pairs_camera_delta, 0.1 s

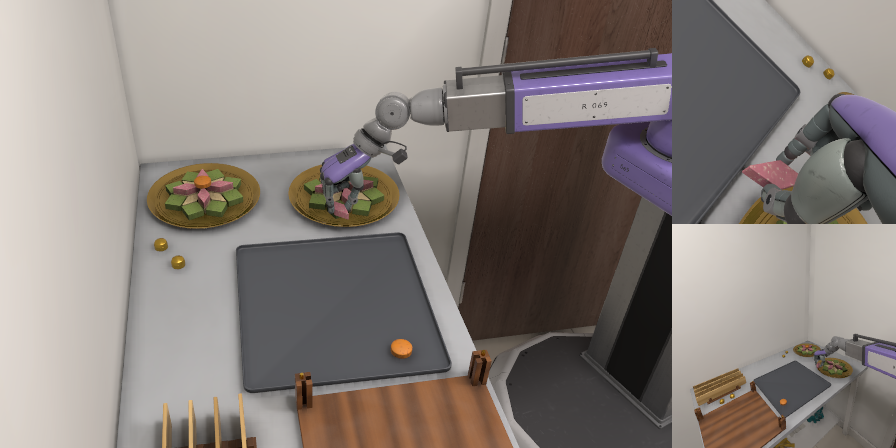R 8 -37 1442, -1 79 61, -96 16 -24, 3, tips 15 32 122, 15 66 123, 7 33 70, -8 28 64, -17 31 56. Camera 1753, 2 -79 -61

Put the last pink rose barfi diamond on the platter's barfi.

position x=+1 y=-38 z=+49 rotation rx=+0.3 ry=+7.9 rz=+6.2 grip=-3 thumb thumb_x=+1 thumb_y=+8 thumb_z=-3 index index_x=+1 index_y=-9 index_z=-2 middle middle_x=+0 middle_y=+0 middle_z=+0 ring ring_x=+0 ring_y=+0 ring_z=-2 little little_x=+1 little_y=+0 little_z=+2
